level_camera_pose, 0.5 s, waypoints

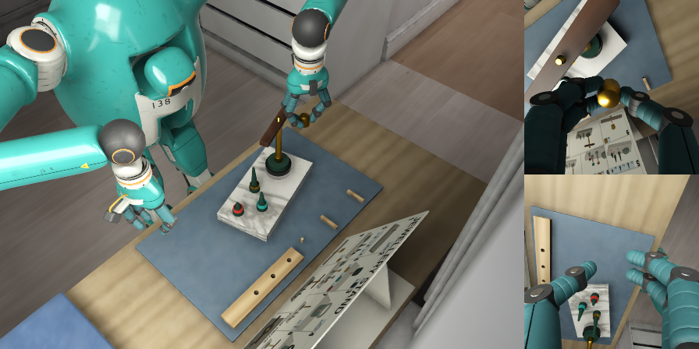R -231 757 501, 0 100 0, -89 0 45, 32, tips 0 -25 145, 12 24 147, -12 24 146. L 83 738 772, 1 100 0, 97 -1 24, 14, tips 0 16 145, 12 -16 146, -12 -15 146. Base. Camera 980, -2 77 64, 100 2 0
R442689375500600500411500545032t500500500i500500500m500500500 L521684443501600500597499524014t500500500i500500500m500500500 B500500500

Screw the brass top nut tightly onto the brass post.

Rt500501500i500499500 L508680444499600500584500555001t500477488i500520492m500520492
